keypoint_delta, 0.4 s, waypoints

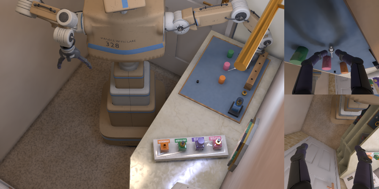R -350 1361 886, 0 100 0, 100 0 -1, 126, tips 0 -74 146, 0 74 147. L 535 1693 1099, -41 90 -13, 31 0 -95, 20, tips 0 18 146, 0 -19 147. Base. Camera 2571, -2 88 47, 100 2 0

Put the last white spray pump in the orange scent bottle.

R500500500i500500500 L500514500495500520507500481t500490500i500508500
